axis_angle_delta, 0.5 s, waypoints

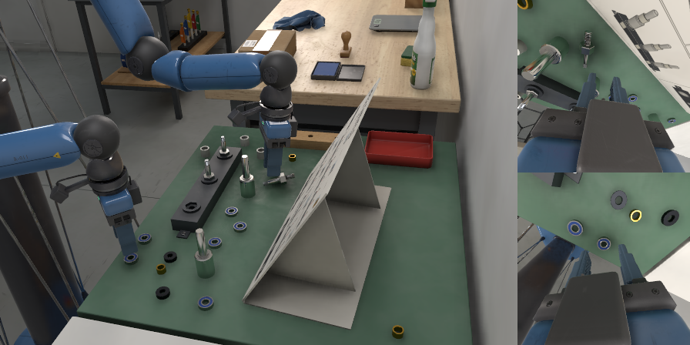R 277 -153 56, 0 1 -100, 65 -76 -1, 50. L 509 109 76, -10 -5 -99, 41 -91 0, 28. Base. Camera 744 -810 669, -23 81 -54, 97 24 -7

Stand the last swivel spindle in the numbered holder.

right position: 0.0 0.0 0.0
left position: 0.1 1.9 -0.5; rotation: 0.00 -0.07 -1.00 32.7; gripper: 3.0
base: 0.0 0.0 0.0
